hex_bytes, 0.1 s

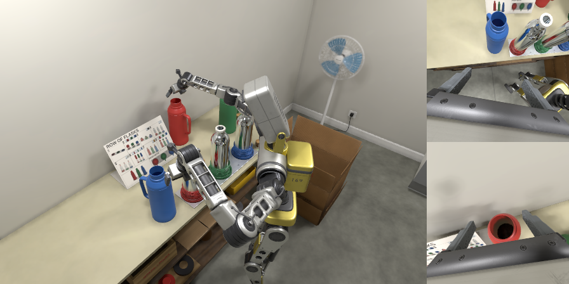R -249 930 1606, -46 73 50, 73 0 68, 102. L -126 827 769, -21 91 37, 87 0 50, 110. Base. Camera 2106, 0 64 77, 100 0 0

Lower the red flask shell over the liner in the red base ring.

7C680184B7EC80581812D800800800800800800000800800800
